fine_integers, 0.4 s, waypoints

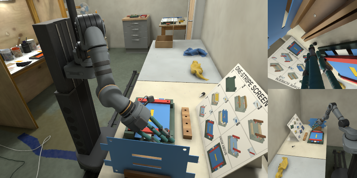R 581 -425 63, 69 2 -73, -72 -5 -69, 29. Base. Camera 583 -860 572, -22 83 -52, 97 22 -7
58123,-42531,6329,-18270,17233,-7037,2931,0,0,0

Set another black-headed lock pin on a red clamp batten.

60329,-42695,2407,-18180,16711,-6893,2931,-2,-4,-1
